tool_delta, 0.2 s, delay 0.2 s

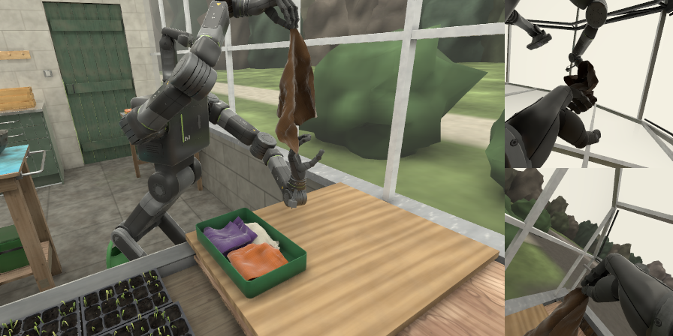R 125 -71 985, 65 75 -16, 70 -66 -27, 0, tips 14 40 125, 22 50 126, 3 51 125, -12 47 122, -27 49 109. L 193 299 960, 68 -70 -22, 69 71 -14, 48, tips 15 -15 124, 21 -78 126, 4 -78 125, -13 -79 122, -27 -81 109. Base. Camera 1379, -1 36 93, 100 4 0

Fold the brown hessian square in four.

R501499500t502515495i499492497m500497498l500500500 L499500500500500500499t500500500i500500500m500500500r500500500l500500500 B500500500
